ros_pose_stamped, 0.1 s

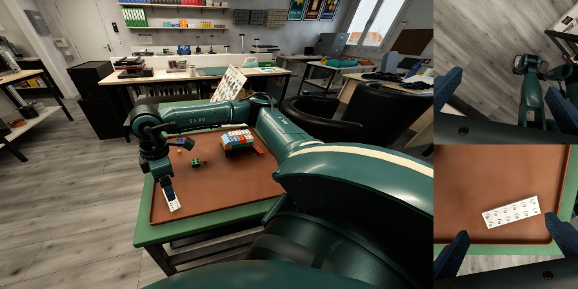R 402 -148 935, -1 -1 -100, -96 29 0, 99. L 271 331 1023, 1 0 -100, 1 -100 0, 110. Base. Head -44 37. Camera 92 -60 1297, 57 -55 -60, -69 -72 0
right_pose: {position: {x: 0.4020, y: -0.1480, z: 0.9353}, orientation: {x: 0.596, y: -0.803, z: 0.002, w: 0.005}}
right_gripper: {position: 0.0989}
left_pose: {position: {x: 0.2715, y: 0.3314, z: 1.0233}, orientation: {x: 1.000, y: 0.004, z: 0.005, w: 0.002}}
left_gripper: {position: 0.1100}
base: {forward: 0.0000, left: 0.0000, turn_left: 0.000}
head: {pan: -0.766, tilt: 0.649}

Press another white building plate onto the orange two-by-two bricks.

right_pose: {position: {x: 0.4012, y: -0.1404, z: 0.9221}, orientation: {x: 0.628, y: -0.778, z: 0.002, w: 0.005}}
